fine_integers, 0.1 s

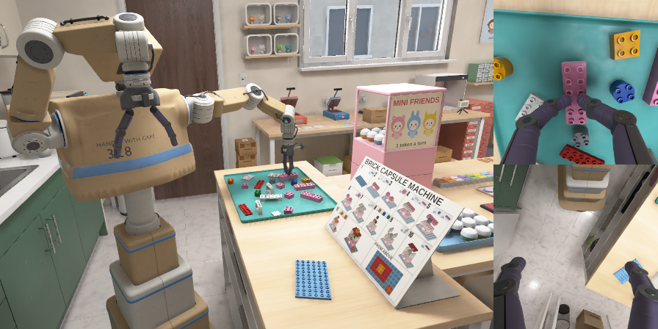R 342 -55 418, 0 0 -100, 0 100 0, 126, tips 0 -74 146, 0 74 147. L 12 762 48, -1 0 -100, 94 -34 -1, 6, tips 0 9 146, 0 -13 147. Base. Camera 1116 -324 629, -76 57 -33, 61 79 -4
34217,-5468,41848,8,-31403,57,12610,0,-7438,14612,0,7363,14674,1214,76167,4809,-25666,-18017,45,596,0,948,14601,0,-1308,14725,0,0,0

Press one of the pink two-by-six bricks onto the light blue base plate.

34209,-5501,41849,7,-31413,29,12610,0,-7436,14613,0,7360,14675,3128,74384,6670,-25450,-18429,-52,0,0,195,14251,0,26,14149,4,0,1
